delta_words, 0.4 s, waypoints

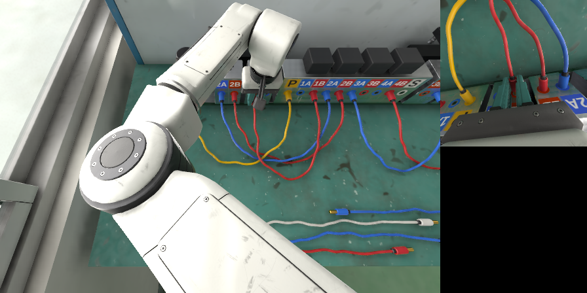R 104 461 350, 0 99 13, -100 0 0, 15. Base. Head 0 67. Camera 543, 0 92 39, 100 0 0

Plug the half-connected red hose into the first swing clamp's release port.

R up 2 away 21 tipaway 3 close 15 B500500500 E499499
